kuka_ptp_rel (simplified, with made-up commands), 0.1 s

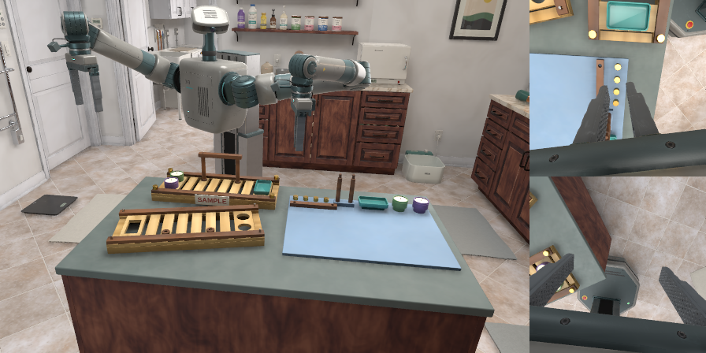R joints 119 12 -95 79 -63 96 -113, 603 1 318, 0 0 -100, 0 -100 0, 128. L joints 73 126 -56 128 110 -99 -37, 193 596 213, 0 0 -100, -70 -72 0, 26. Torso joints 659. Base. Camera 1192 1304 636, -70 -59 -40, -66 75 2

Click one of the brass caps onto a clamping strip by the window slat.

L: PTP_REL {A1 0.16, A2 0.08, A3 -0.80, A4 0.22, A5 -0.45, A6 0.50, A7 -0.08}
